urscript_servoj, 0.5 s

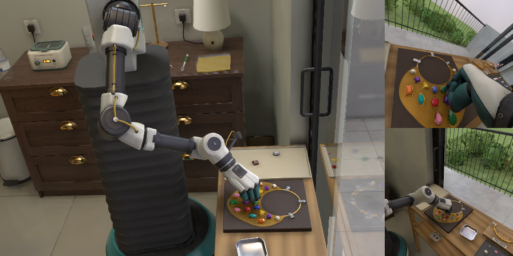R joints -21 45 90 -1 -41 79, 352 -555 40, 17 -3 -98, 65 -75 14, 0, tips 21 44 80, 17 46 124, 6 43 74, -10 40 67, -22 39 60. Torso joints 444. Base. Camera 147 -1714 1086, 3 84 -54, 99 -10 -10
servoj([-0.3740, 0.7830, 1.5653, -0.0138, -0.7186, 1.3747])
rq_move(255)
set_thumb([0.021, 0.044, 0.080])
set_index([0.017, 0.046, 0.124])
set_middle([0.006, 0.043, 0.074])
set_ring([-0.010, 0.040, 0.067])
set_little([-0.022, 0.039, 0.060])
set_torso([0.444])
set_base([0.000, 0.000, 0.0000])

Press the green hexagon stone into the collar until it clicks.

servoj([-0.5109, 0.8626, 1.6644, -0.0654, -0.7315, 1.5380])
set_thumb([0.021, 0.044, 0.081])
set_index([0.017, 0.048, 0.125])
set_ring([-0.010, 0.040, 0.066])
set_base([0.000, 0.000, 0.0002])
